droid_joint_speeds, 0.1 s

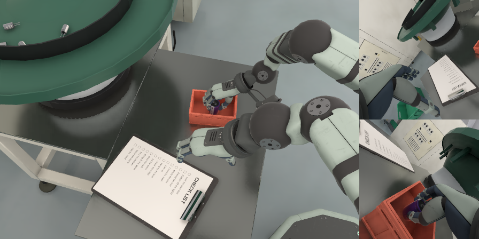R joints 110 10 -37 95 -63 28 -37, 551 -326 44, 25 10 -96, 90 33 27, 27, tips 13 18 104, 17 56 105, 3 60 105, -10 54 102. L joints 150 1 58 93 57 -21 2, 507 -7 333, 0 0 -100, -100 0 0, 81, tips 13 10 103, 18 -89 104, 3 -89 105, -11 -90 102. Torso joints 552. Camera 459 278 920, 18 -51 -84, -96 -28 -4

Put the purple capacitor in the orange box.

[0.00, 0.00, 0.00, -0.01, 0.00, 0.00, 0.01, 0.85, 0.000, 0.000, 0.000, 0.000, 0.000, 0.000, 0.000, 0.000, 0.000, 0.000, 0.000, 0.000, 0.00, -0.01, 0.00, -0.01, 0.00, 0.00, 0.00, 0.00, 0.000, 0.000, 0.000, 0.000, 0.000, 0.000, 0.000, 0.000, 0.000, 0.000, 0.000, 0.000, -0.001]
